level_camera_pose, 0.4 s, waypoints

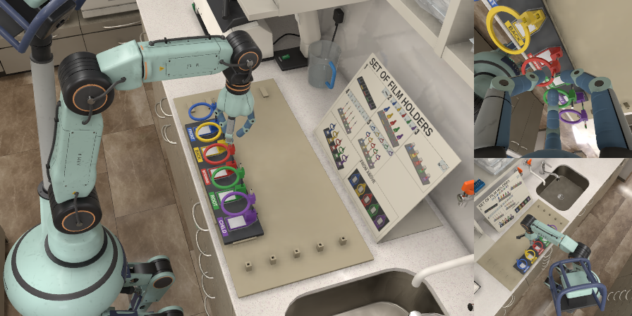R -24 921 931, -11 99 -3, 74 6 -67, 26, tips 0 -21 146, 18 10 147, -18 11 146. Base. Camera 1086, -1 74 68, 100 1 0
R494730483489599497574506433026t500500500i500500500m500500500 B500500500

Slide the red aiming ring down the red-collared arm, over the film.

R484716479494600498574503433063t500481500i517510500m483509500
